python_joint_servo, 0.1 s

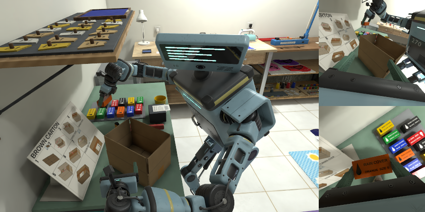R joints 110 59 -63 112 -114 108 83, 531 -368 221, 34 -27 -90, -64 -77 -1, 94. L joints 88 33 -35 64 -53 97 -73, 573 188 224, -25 -94 -24, -97 26 -1, 95. Torso joints 388. Base. Camera 631 742 802, -32 -80 -51, -92 39 -4
right.servo_j([1.915, 1.027, -1.100, 1.954, -1.982, 1.891, 1.453])
right.gripper.move(0.094)
left.servo_j([1.535, 0.583, -0.603, 1.124, -0.926, 1.698, -1.275])
left.gripper.move(0.095)
torso.move(0.388)
base.move(0.000, 0.000, 0.000)

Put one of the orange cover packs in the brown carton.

right.servo_j([2.126, 0.895, -1.287, 1.965, -1.865, 1.944, 1.697])
right.gripper.move(0.091)
left.servo_j([1.537, 0.584, -0.602, 1.127, -0.926, 1.698, -1.272])
torso.move(0.387)
